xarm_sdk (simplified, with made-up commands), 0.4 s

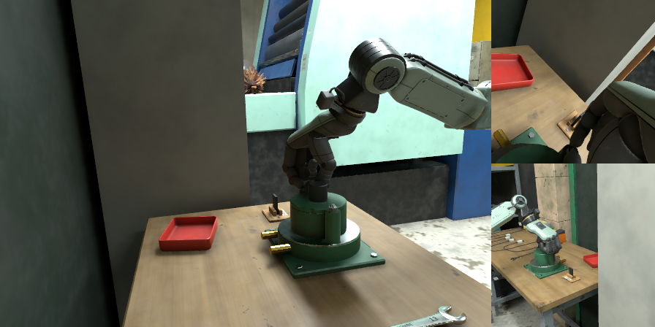R 693 33 913, 9 4 -99, 40 -92 0, 0, tips 22 40 128, 25 68 130, 8 52 87, -14 48 77. Camera 896 643 1110, -14 -97 -21, -99 15 -5
arm.set_servo_cartesian([692.8, 33.2, 912.6, 179.9, -5.9, 23.6])
arm.set_gripper_position(4)
arm.move_thumb(22.5, 40.3, 127.9)
arm.move_index(24.8, 67.7, 130.0)
arm.move_middle(8.2, 52.1, 87.0)
arm.move_ring(-13.6, 48.2, 77.3)

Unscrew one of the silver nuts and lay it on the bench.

arm.set_servo_cartesian([693.4, 33.1, 911.8, 179.9, -5.9, 40.6])
arm.set_gripper_position(0)
arm.move_thumb(22.5, 47.2, 126.2)
arm.move_index(25.8, 61.3, 127.3)
arm.move_middle(8.3, 52.1, 80.8)
arm.move_ring(-13.6, 48.7, 72.3)
